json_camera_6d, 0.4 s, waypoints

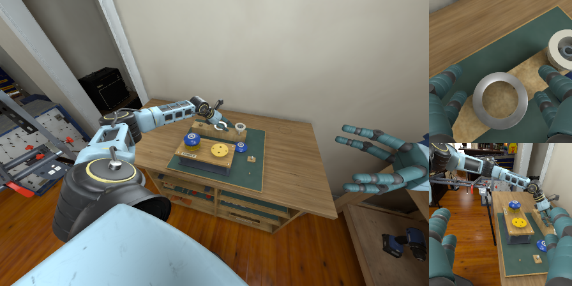R 288 28 303, -91 -16 38, 37 -72 58, 112, tips 19 -66 131, 19 66 131, -19 66 131, -19 -66 131. L 43 -115 803, 50 21 84, 65 55 -53, 87, tips 19 52 131, 19 -51 132, -19 -52 131, -19 52 131. Camera 610, 0 -69 -73
{"right": {"position": [0.288, 0.028, 0.303], "rotation": [-0.182, -0.669, -0.721, 0.375, -0.725, 0.578], "gripper": 0.112, "thumb": [0.019, -0.066, 0.131], "index": [0.019, 0.066, 0.131], "middle": [-0.019, 0.066, 0.131], "ring": [-0.019, -0.066, 0.131]}, "left": {"position": [0.043, -0.115, 0.803], "rotation": [0.570, -0.809, -0.144, 0.649, 0.551, -0.525], "gripper": 0.087, "thumb": [0.019, 0.052, 0.131], "index": [0.019, -0.051, 0.132], "middle": [-0.019, -0.052, 0.131], "ring": [-0.019, 0.052, 0.131]}}

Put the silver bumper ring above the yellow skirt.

{"right": {"position": [0.288, 0.028, 0.303], "rotation": [-0.182, -0.668, -0.721, 0.375, -0.725, 0.577], "gripper": 0.112, "thumb": [0.019, -0.066, 0.131], "index": [0.019, 0.066, 0.131], "middle": [-0.019, 0.066, 0.131], "ring": [-0.019, -0.066, 0.131]}, "left": {"position": [0.044, -0.114, 0.803], "rotation": [0.570, -0.809, -0.144, 0.649, 0.551, -0.525], "gripper": 0.060, "thumb": [0.019, 0.039, 0.131], "index": [0.019, -0.039, 0.132], "middle": [-0.019, -0.039, 0.131], "ring": [-0.019, 0.039, 0.131]}}
